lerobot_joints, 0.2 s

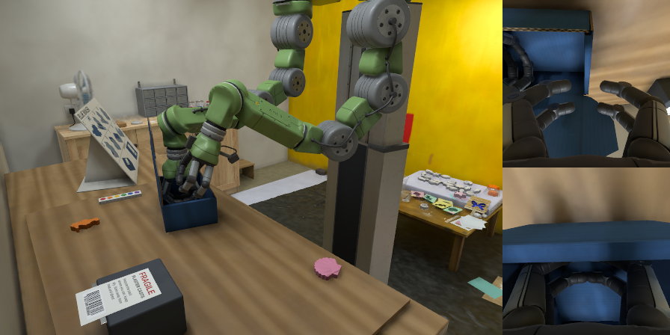R joints -18 7 50 37 38 -115 -118, 547 -47 8, 1 0 -100, -99 10 -1, 0, tips 18 -6 126, 18 7 126, -18 7 126, -18 -5 126. L joints -12 -10 43 88 33 -112 -48, 563 109 116, 48 -4 -88, 9 100 0, 38, tips 18 26 132, 18 -28 131, -18 -24 131, -18 25 131. Torso joints 773. Base. Camera 719 849 442, -39 -86 -34, -91 42 -2
{"right_j1.pos": -17.9, "right_j2.pos": 7.1, "right_j3.pos": 50.1, "right_j4.pos": 37.1, "right_j5.pos": 37.9, "right_j6.pos": -114.7, "right_j7.pos": -118.4, "right_grip.pos": 0, "right_thumb_x.pos": 18.5, "right_thumb_y.pos": -5.8, "right_thumb_z.pos": 126.1, "right_index_x.pos": 18.4, "right_index_y.pos": 6.9, "right_index_z.pos": 125.9, "right_middle_x.pos": -18.4, "right_middle_y.pos": 7.4, "right_middle_z.pos": 126.1, "right_ring_x.pos": -18.4, "right_ring_y.pos": -5.5, "right_ring_z.pos": 126.2, "left_j1.pos": -12.2, "left_j2.pos": -10.1, "left_j3.pos": 42.7, "left_j4.pos": 88.0, "left_j5.pos": 33.3, "left_j6.pos": -112.4, "left_j7.pos": -47.6, "left_grip.pos": 30, "left_thumb_x.pos": 18.1, "left_thumb_y.pos": 25.5, "left_thumb_z.pos": 131.5, "left_index_x.pos": 18.4, "left_index_y.pos": -28.0, "left_index_z.pos": 130.7, "left_middle_x.pos": -18.4, "left_middle_y.pos": -24.1, "left_middle_z.pos": 130.7, "left_ring_x.pos": -18.4, "left_ring_y.pos": 24.5, "left_ring_z.pos": 131.0, "t1.pos": 772.9, "forward.pos": 0.0, "left.pos": 0.0, "turn_left.pos": 0.0}

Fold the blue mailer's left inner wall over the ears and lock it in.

{"right_j1.pos": -17.9, "right_j2.pos": 6.0, "right_j3.pos": 53.1, "right_j4.pos": 36.9, "right_j5.pos": 39.8, "right_j6.pos": -118.1, "right_j7.pos": -116.5, "right_grip.pos": 0, "right_thumb_x.pos": 18.3, "right_thumb_y.pos": -7.6, "right_thumb_z.pos": 128.6, "right_index_x.pos": 18.4, "right_index_y.pos": 6.4, "right_index_z.pos": 127.5, "right_middle_x.pos": -18.4, "right_middle_y.pos": 6.0, "right_middle_z.pos": 127.6, "right_ring_x.pos": -18.4, "right_ring_y.pos": -5.1, "right_ring_z.pos": 127.7, "left_j1.pos": -12.1, "left_j2.pos": -9.5, "left_j3.pos": 43.4, "left_j4.pos": 86.8, "left_j5.pos": 34.6, "left_j6.pos": -114.4, "left_j7.pos": -46.7, "left_grip.pos": 27, "left_thumb_x.pos": 18.1, "left_thumb_y.pos": 25.3, "left_thumb_z.pos": 130.5, "left_index_x.pos": 18.4, "left_index_y.pos": -25.4, "left_index_z.pos": 130.4, "left_middle_x.pos": -18.4, "left_middle_y.pos": -24.6, "left_middle_z.pos": 130.5, "left_ring_x.pos": -18.4, "left_ring_y.pos": 25.1, "left_ring_z.pos": 130.9, "t1.pos": 772.3, "forward.pos": 0.0, "left.pos": 0.0, "turn_left.pos": 0.0}
